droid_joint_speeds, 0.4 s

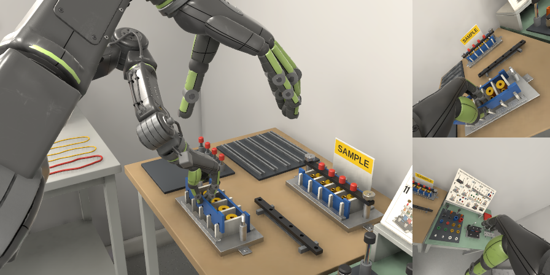R joints 131 51 -82 104 -85 100 -127, 424 -220 1334, 0 0 -100, 100 0 0, 96, tips 15 -12 123, 21 106 124, 4 106 125, -13 107 122, -28 104 102. L joints 93 51 -118 130 39 -83 113, 415 223 927, -1 2 -100, -92 -40 0, 3, tips 15 -37 125, 24 -54 125, 7 -55 125, -10 -42 59, -21 -40 54. Torso joints 471. Base. Camera 345 -737 1542, 7 90 -43, 99 -10 -3

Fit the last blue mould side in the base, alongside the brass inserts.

[0.00, 0.00, 0.00, 0.00, 0.00, 0.00, 0.00, 0.00, 0.000, 0.000, 0.000, 0.000, 0.000, 0.000, 0.000, 0.000, 0.000, 0.000, 0.000, 0.000, 0.000, 0.000, 0.000, -0.04, -0.01, -0.01, -0.02, -0.05, 0.02, 0.02, 1.00, 0.000, 0.000, 0.000, 0.000, 0.000, 0.000, 0.000, 0.000, 0.000, 0.000, 0.000, 0.000, 0.000, 0.000, 0.000, 0.000, 0.000, 0.000, 0.000]
